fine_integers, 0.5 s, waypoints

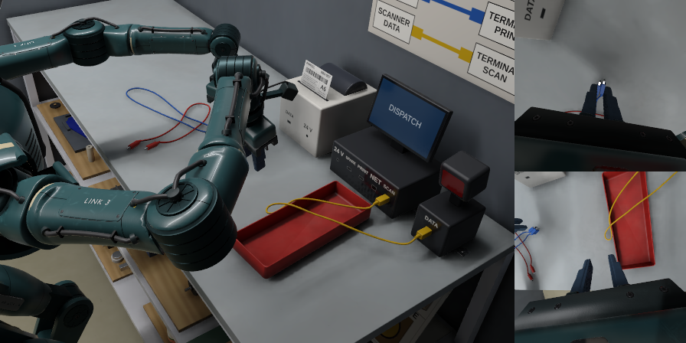R 456 -267 179, 28 14 -95, 0 -99 -15, 30. L 608 -3 78, 12 4 -99, -95 -27 -12, 13. Base. Camera -53 -878 754, 52 60 -61, 77 -63 3
45638,-26665,17932,-29628,383,-4283,2981,60788,-257,7799,-24232,18299,-1052,1281,0,0,0

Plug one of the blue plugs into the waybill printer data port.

45641,-26667,17926,-29622,377,-4278,2981,61776,-1381,2018,-24083,18345,-1458,1281,24,-5,4
